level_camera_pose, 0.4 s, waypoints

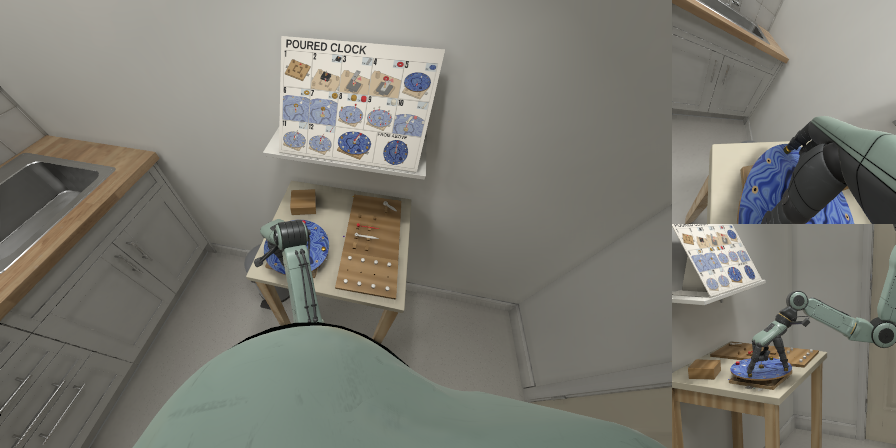R -198 756 463, -1 100 2, -56 -2 83, 85, tips 19 -15 147, 19 125 148, 8 53 90, -13 48 80. Base. Head -17 53. Camera 822, 0 79 61, 100 0 0
R450689366499600502444498583085t500500500i500500500m500500500r500500500 B500500500 E500500

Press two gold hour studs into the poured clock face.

R451696365497600504444495583072t501504501r500500501
